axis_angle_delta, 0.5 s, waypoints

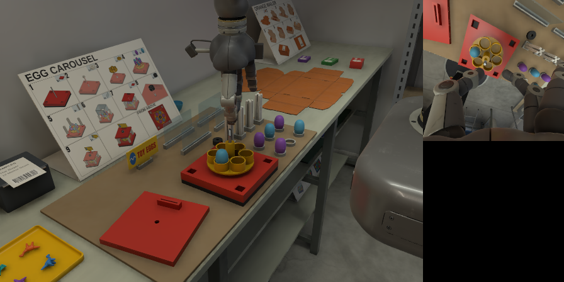R 501 -122 984, 1 -2 -100, 39 -92 2, 37, tips 0 -31 176, 30 123 158, 0 29 178, -30 119 162. Base. Camera 87 510 1314, 53 -70 -48, -81 -59 -4

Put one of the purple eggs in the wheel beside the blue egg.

position: 0.5 -11.4 -4.4; rotation: -0.01 0.00 -1.00 41.2; gripper: 3.7; thumb: 0.0 0.1 0.0; index: 0.0 0.2 -0.2; middle: 0.0 -0.1 0.0; ring: 0.0 0.5 -0.5
base: 0.0 0.0 0.0
